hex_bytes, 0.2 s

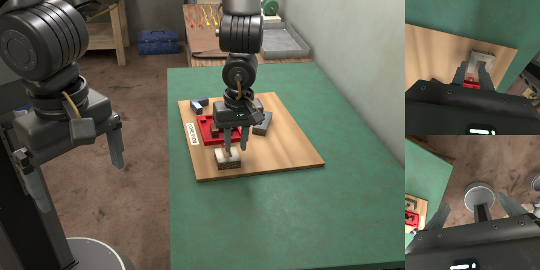R -175 347 374, 0 100 0, -68 0 -73, 110. L 79 536 699, 0 100 0, -99 0 -16, 28. Base. Camera 599, 0 58 81, 100 1 0

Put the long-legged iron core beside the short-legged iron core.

8008008008008008000007FC802806800800800BDC800800800
